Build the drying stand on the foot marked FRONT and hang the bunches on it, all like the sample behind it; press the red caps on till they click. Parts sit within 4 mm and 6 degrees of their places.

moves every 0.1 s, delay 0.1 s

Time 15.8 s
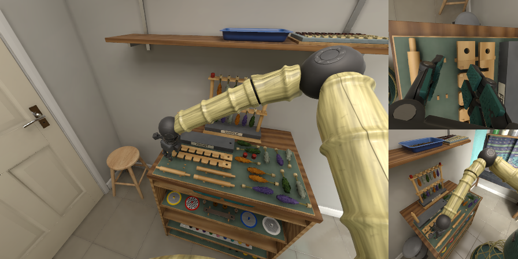C537 R470642387491595531555478581043e575529339

R502501478487488494500
R503501478487488494500
R503501479488489494500
R503502482489491495500
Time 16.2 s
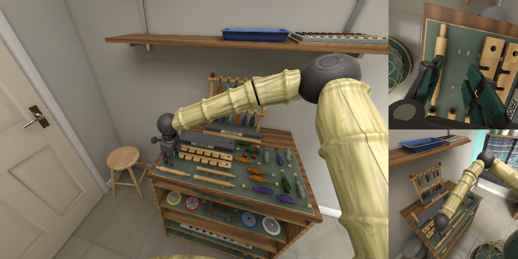C537 R471643378496599511538491592043e577533340

R502501486492493497500
R501500491495495498500
R501501495
R500501498499499499500
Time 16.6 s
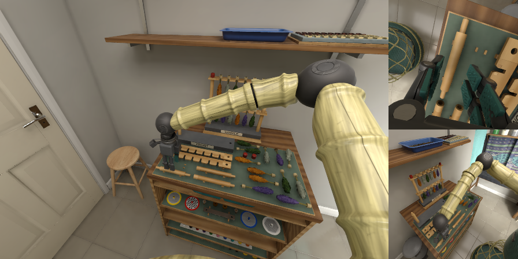C537 R472643372500600501528499596043e577536341

hold
hold
R500510500
R500520500499500500500
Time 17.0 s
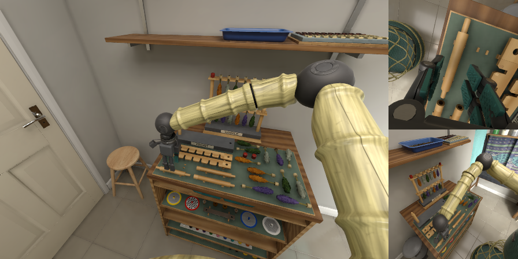C537 R472644372500600500528500596043e577536341

R500525500
R500523501
R499519499
R500513499
